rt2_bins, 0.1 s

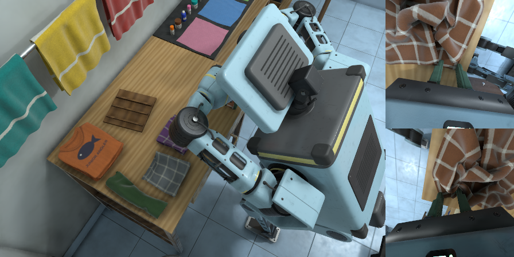R 416 -220 814, -1 0 -100, 83 55 -1, 32. L 395 -73 814, 0 -1 -100, -100 0 0, 31. Base. Camera 180 563 1811, 26 -40 -88, -86 -51 -2

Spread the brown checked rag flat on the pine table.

0 128 128 128 128 128 128 181 128 128 128 128 128 128 184 128 128 128
